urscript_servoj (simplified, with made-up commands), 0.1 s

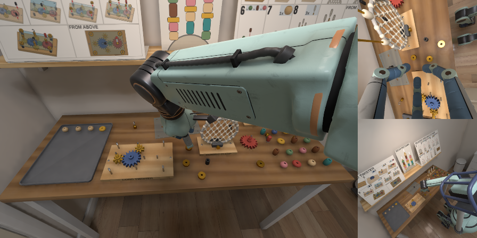R joints -38 -1 100 -32 69 -88, 429 167 152, 27 -25 -93, -67 65 -37, 29, tips 0 -25 147, 18 10 147, -18 10 147. Torso joints 28. Base. Head -3 42. Camera 105 206 518, 74 -4 -67, -5 -100 0
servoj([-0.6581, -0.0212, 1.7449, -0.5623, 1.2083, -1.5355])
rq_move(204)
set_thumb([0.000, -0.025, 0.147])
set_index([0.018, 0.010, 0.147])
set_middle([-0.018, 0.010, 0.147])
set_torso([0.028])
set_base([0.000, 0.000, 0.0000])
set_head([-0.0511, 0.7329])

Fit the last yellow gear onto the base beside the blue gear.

servoj([-0.6167, -0.0685, 1.8019, -0.6151, 1.2024, -1.5459])
rq_move(221)
set_thumb([0.000, -0.022, 0.145])
set_index([0.011, 0.006, 0.144])
set_middle([-0.011, 0.006, 0.144])
